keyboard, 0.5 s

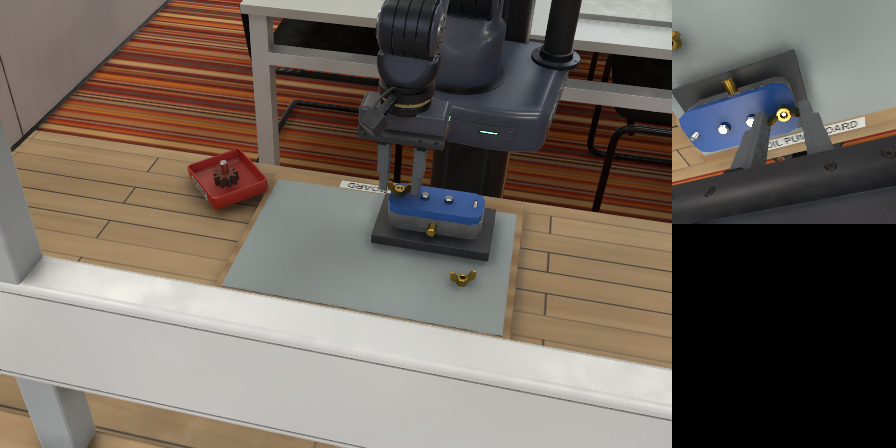R 88 616 867, 0 100 0, -97 0 25, 33. Camera 1544, 0 62 78, 100 0 0

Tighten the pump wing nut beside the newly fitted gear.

> r1 z12
